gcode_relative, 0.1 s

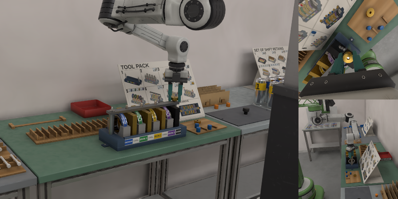R 679 -206 153, 0 0 -100, -62 -79 0, 29. Base. Camera -594 866 584, 78 -57 -26, -58 -81 5

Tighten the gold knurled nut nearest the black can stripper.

G91 G1 X0.0 Y0.0 Z0.0 A0.0 B0.0 C-0.5 S20.5
